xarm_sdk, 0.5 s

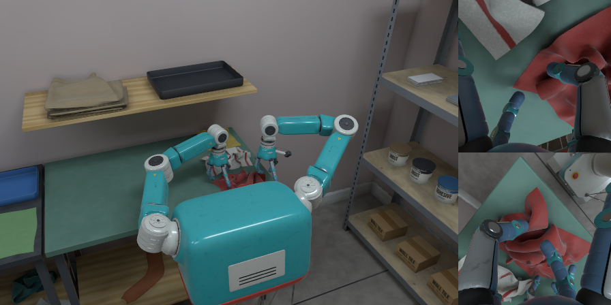R 353 -244 898, 0 1 -100, -2 100 1, 24, tips 0 -19 123, 94 0 111, 0 18 123, -92 0 112. L 472 -76 830, 0 -1 -100, 17 -99 1, 40, tips 0 27 123, 94 0 110, 0 -27 123, -92 0 112. Base. Camera -824 368 1858, 78 -30 -55, -35 -94 0
right.set_servo_cartesian([352.9, -244.4, 898.2, 179.5, -0.2, -178.8])
right.set_gripper_position(162)
right.move_thumb(0.0, -18.9, 123.4)
right.move_index(93.8, 0.0, 110.7)
right.move_middle(0.0, 18.5, 123.1)
right.move_ring(-91.7, 0.0, 112.5)
left.set_servo_cartesian([472.1, -75.6, 830.2, 179.7, 0.1, 9.7])
left.set_gripper_position(272)
left.move_thumb(0.0, 26.9, 123.0)
left.move_index(94.4, 0.0, 110.3)
left.move_middle(0.0, -26.8, 123.0)
left.move_ring(-92.0, 0.0, 112.2)
base.move(0.0, 0.0, 0.0)

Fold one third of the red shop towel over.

right.set_gripper_position(165)
right.move_thumb(0.0, -19.2, 123.1)
right.move_index(96.8, 0.0, 107.7)
right.move_middle(0.0, 18.8, 123.2)
right.move_ring(-95.1, 0.0, 109.0)
left.set_servo_cartesian([471.4, -76.1, 826.2, 179.7, 0.1, 10.8])
left.set_gripper_position(280)
left.move_thumb(0.0, 27.2, 123.0)
left.move_index(96.4, 0.0, 108.4)
left.move_middle(0.0, -26.9, 123.0)
left.move_ring(-95.3, 0.0, 109.0)
